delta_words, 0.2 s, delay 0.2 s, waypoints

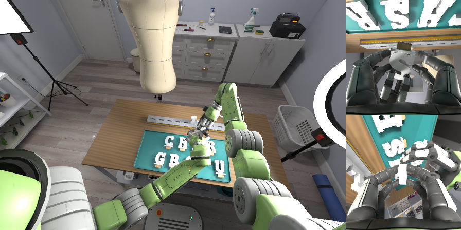R 161 678 423, -43 84 -34, -20 -45 -87, 9, tips 18 -13 145, 18 12 146, -18 12 146, -18 -13 145. L 143 708 396, 12 62 77, -98 -5 20, 57, tips 18 38 146, 18 -35 146, -18 -36 146, -18 29 145. Base. Camera 838, 0 79 61, 100 0 0

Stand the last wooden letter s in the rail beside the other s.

R right 25 down 1 away 27 tipaway 9 ccw 2 tipright 5 close 9t500532480i500455466m500456467r500543468 L left 1 up 3 near 14 tipnear 1 ccw 1 open 8t501502500i500494501m500496500r500510501 B501501500
